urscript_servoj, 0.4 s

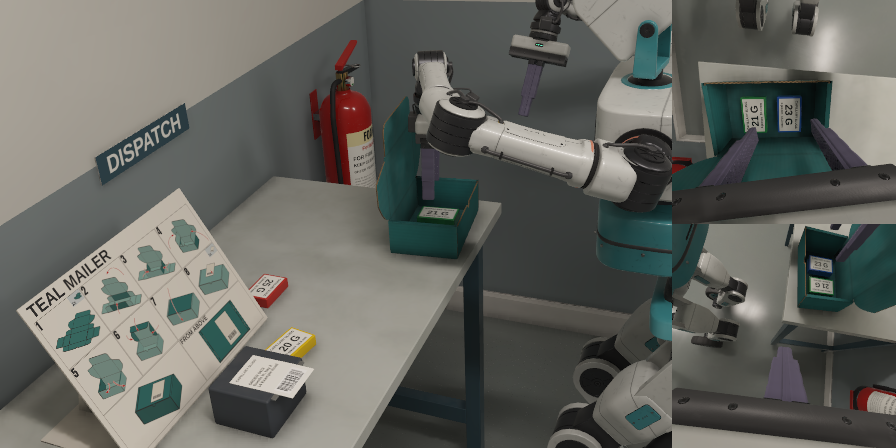R joints 129 80 -105 119 -58 85 -50, 370 -263 985, 13 43 -89, 99 0 14, 0. L joints 109 18 -97 84 -74 91 -101, 486 57 929, 3 2 -100, -24 97 1, 86. Torso joints 255. Base. Camera -100 1562 1698, 43 -78 -47, -90 -44 -9
servoj([2.2489, 1.4000, -1.8254, 2.0764, -1.0195, 1.4818, -0.8696]) # right
rq_move(255) # right
servoj([1.9008, 0.3129, -1.6876, 1.4666, -1.2900, 1.5944, -1.7619]) # left
rq_move(84) # left
set_torso([0.255])
set_base([0.000, 0.000, 0.0000])

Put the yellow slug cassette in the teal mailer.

servoj([2.2495, 1.3990, -1.8252, 2.0768, -1.0202, 1.4821, -0.8684]) # right
servoj([1.9595, 0.6268, -1.7089, 1.7271, -1.3163, 1.6493, -1.6046]) # left
set_base([0.000, 0.000, -0.0004])
